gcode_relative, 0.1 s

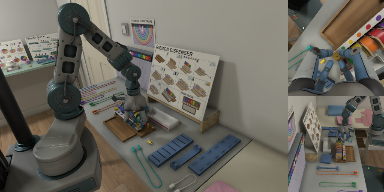R 394 167 75, 1 0 -100, 97 23 1, 30, tips 0 -25 157, 25 0 157, 0 25 157, -25 0 157. Base. Camera 157 -544 605, 33 82 -46, 91 -41 -9

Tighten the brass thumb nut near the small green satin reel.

G91 G1 X-3.5 Y-14.8 Z0.1 A0.0 B-0.1 C8.1 S30.8
